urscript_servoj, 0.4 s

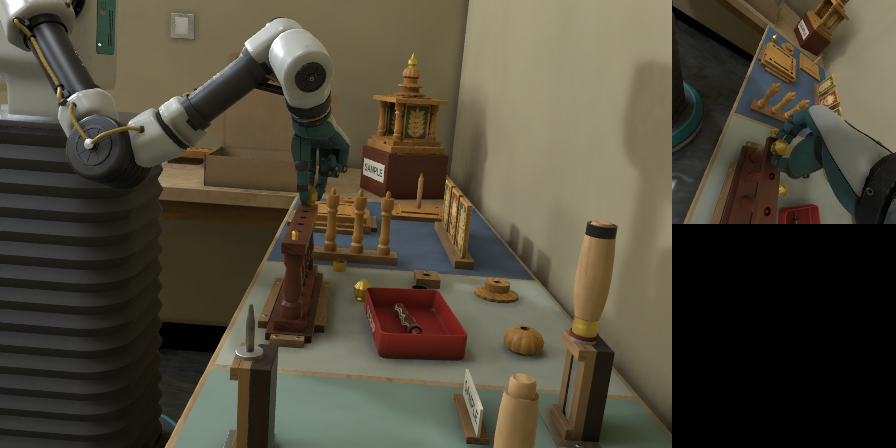R joints 34 23 99 63 -111 -51, 500 -251 930, 0 0 -100, 25 97 0, 24, tips 15 26 124, 24 65 126, 6 65 125, -10 40 66, -21 39 60. Torso joints 336. Base. Camera 568 -1233 1117, -2 97 -23, 100 4 7
servoj([0.5987, 0.4035, 1.7250, 1.0997, -1.9370, -0.8957])
rq_move(192)
set_thumb([0.015, 0.026, 0.124])
set_index([0.024, 0.065, 0.126])
set_middle([0.006, 0.065, 0.125])
set_ring([-0.010, 0.040, 0.066])
set_little([-0.021, 0.039, 0.060])
set_torso([0.336])
set_base([0.000, 0.000, 0.0000])

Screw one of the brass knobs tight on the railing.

servoj([0.6146, 0.3971, 1.7036, 1.1085, -1.9623, -0.9336])
rq_move(240)
set_thumb([0.016, 0.044, 0.119])
set_index([0.022, 0.057, 0.123])
set_middle([0.006, 0.059, 0.122])
set_ring([-0.010, 0.040, 0.063])
set_little([-0.021, 0.039, 0.057])
set_base([0.000, 0.000, 0.0001])
